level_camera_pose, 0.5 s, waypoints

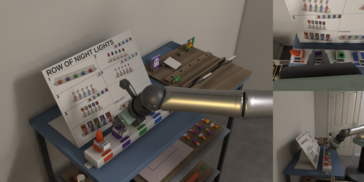R -65 739 801, -51 77 39, 61 0 80, 21. Base. Camera 1703, 0 61 80, 100 0 0
R484685450449577539561500580021 B500500500

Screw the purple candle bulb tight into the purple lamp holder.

R484685450459577550577500563031
